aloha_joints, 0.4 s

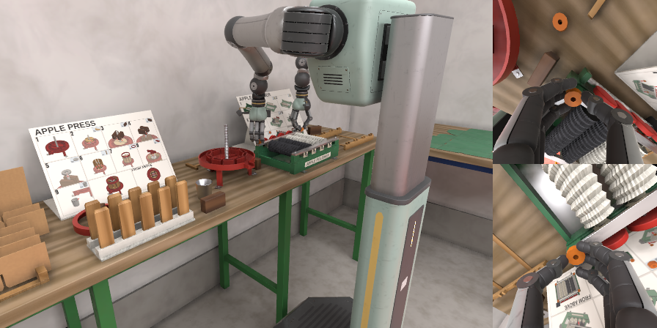R joints 83 57 -99 85 -76 -3 61, 537 -409 110, -1 -1 -100, 54 84 -1, 22, tips 0 -19 144, 23 12 145, 0 21 147, -23 7 142. L joints 95 -12 -122 67 -61 17 -64, 538 -94 109, 1 1 -100, 56 -83 0, 22, tips 0 18 144, 23 -6 142, 0 -21 147, -23 -13 145. Torso joints 832. Base. Camera -423 928 499, 67 -66 -34, -70 -71 -1
[1.665, -0.212, -2.137, 1.168, -1.057, 0.294, -1.110, 0.17, 0.000, 0.018, 0.144, 0.023, -0.006, 0.142, 0.000, -0.021, 0.147, -0.023, -0.013, 0.145, 1.452, 0.992, -1.720, 1.483, -1.328, -0.047, 1.060, 0.18, 0.000, -0.019, 0.144, 0.023, 0.012, 0.145, 0.000, 0.021, 0.147, -0.023, 0.007, 0.142, 0.832, 0.000, 0.000, 0.000]

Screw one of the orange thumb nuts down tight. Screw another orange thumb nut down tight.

[1.681, -0.214, -2.157, 1.190, -1.034, 0.304, -1.200, 0.05, 0.000, -0.002, 0.135, 0.023, -0.006, 0.142, 0.000, -0.003, 0.140, -0.023, -0.006, 0.143, 1.441, 0.989, -1.701, 1.482, -1.334, -0.049, 1.167, 0.05, 0.000, 0.003, 0.135, 0.023, 0.005, 0.143, 0.000, 0.003, 0.141, -0.023, 0.007, 0.142, 0.832, 0.000, 0.000, 0.000]
